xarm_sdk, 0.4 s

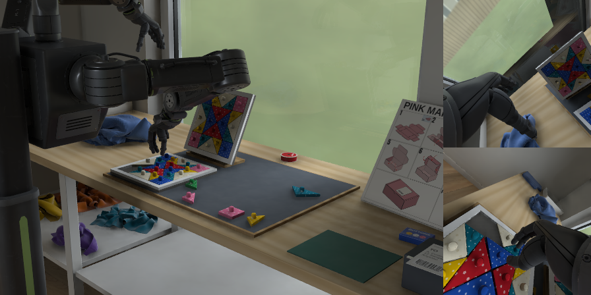R 426 58 72, 1 1 -100, 7 100 1, 23, tips 12 22 104, 20 56 106, 5 57 106, -8 33 55, -18 33 49. L 529 210 364, 0 0 -100, -100 0 0, 81, tips 13 10 103, 18 -89 104, 3 -90 105, -11 -90 102, -24 -88 86. Base. Camera -680 -1322 624, 68 68 -29, 71 -71 0
right.set_servo_cartesian([426.0, 58.0, 72.0, 179.6, 0.4, 176.0])
right.set_gripper_position(239)
right.move_thumb(12.5, 21.5, 104.5)
right.move_index(20.1, 56.5, 105.6)
right.move_middle(5.1, 57.1, 105.6)
right.move_ring(-8.3, 33.3, 54.8)
right.move_little(-17.7, 33.2, 49.3)
left.set_servo_cartesian([529.0, 210.2, 363.7, 179.9, -0.1, -90.0])
left.set_gripper_position(850)
left.move_thumb(12.6, 10.3, 103.3)
left.move_index(17.7, -89.0, 104.3)
left.move_middle(3.3, -89.5, 105.2)
left.move_ring(-10.5, -90.1, 102.1)
left.move_little(-23.7, -87.9, 85.7)
base.move(0.0, 0.0, 0.0)

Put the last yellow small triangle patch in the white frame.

right.set_servo_cartesian([436.5, -64.8, 75.7, 180.0, 0.1, 162.8])
right.set_gripper_position(233)
right.move_thumb(12.4, 21.3, 104.4)
right.move_index(20.1, 56.4, 105.6)
right.move_middle(5.1, 57.5, 105.6)
right.move_ring(-8.3, 33.4, 54.4)
right.move_little(-17.4, 33.3, 49.4)
left.set_servo_cartesian([528.9, 209.2, 364.2, 179.9, 0.0, -90.0])
base.move(-0.2, 0.2, 0.0)
